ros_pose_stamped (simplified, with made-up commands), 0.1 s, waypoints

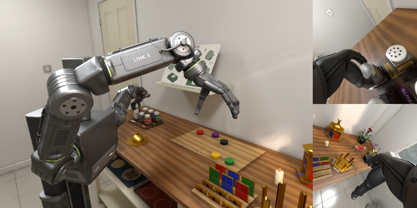R 568 -106 1299, 0 0 -100, 100 0 0, 81, tips 13 -10 103, 18 89 104, 3 90 105, -11 90 102, -24 88 86. L -67 854 952, 0 -1 -100, 87 -49 0, 54, tips 13 -6 104, 20 -72 105, 6 -73 106, -8 -34 54, -18 -33 48. Base. Camera 570 -663 1491, -28 92 -29, 96 28 -5
right_pose: {position: {x: 0.5683, y: -0.1064, z: 1.2987}, orientation: {x: 0.708, y: 0.707, z: -0.001, w: 0.000}}
right_gripper: {position: 0.0806}
right_thumb: {thumb_x: 0.0126, thumb_y: -0.0104, thumb_z: 0.1033}
right_index: {index_x: 0.0177, index_y: 0.0890, index_z: 0.1043}
right_middle: {middle_x: 0.0033, middle_y: 0.0896, middle_z: 0.1053}
right_ring: {ring_x: -0.0105, ring_y: 0.0899, ring_z: 0.1022}
right_little: {little_x: -0.0237, little_y: 0.0879, little_z: 0.0858}
left_pose: {position: {x: -0.0672, y: 0.8539, z: 0.9519}, orientation: {x: 0.863, y: 0.506, z: -0.005, w: 0.005}}
left_gripper: {position: 0.0535}
left_thumb: {thumb_x: 0.0126, thumb_y: -0.0063, thumb_z: 0.1043}
left_index: {index_x: 0.0197, index_y: -0.0723, index_z: 0.1053}
left_middle: {middle_x: 0.0057, middle_y: -0.0725, middle_z: 0.1055}
left_ring: {ring_x: -0.0083, ring_y: -0.0336, ring_z: 0.0538}
left_little: {little_x: -0.0183, little_y: -0.0327, little_z: 0.0476}
base: {forward: 0.0000, left: 0.0000, turn_left: 0.000}

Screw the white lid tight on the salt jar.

right_pose: {position: {x: 0.5673, y: -0.1077, z: 1.2990}, orientation: {x: 0.708, y: 0.707, z: 0.000, w: 0.000}}
left_pose: {position: {x: -0.0668, y: 0.8523, z: 0.9527}, orientation: {x: 0.857, y: 0.514, z: -0.007, w: 0.005}}
left_gripper: {position: 0.0538}
left_thumb: {thumb_x: 0.0123, thumb_y: -0.0064, thumb_z: 0.1043}
left_index: {index_x: 0.0196, index_y: -0.0723, index_z: 0.1054}
left_middle: {middle_x: 0.0057, middle_y: -0.0727, middle_z: 0.1055}
left_ring: {ring_x: -0.0083, ring_y: -0.0336, ring_z: 0.0551}
left_little: {little_x: -0.0173, little_y: -0.0327, little_z: 0.0485}
base: {forward: 0.0004, left: -0.0003, turn_left: -0.001}
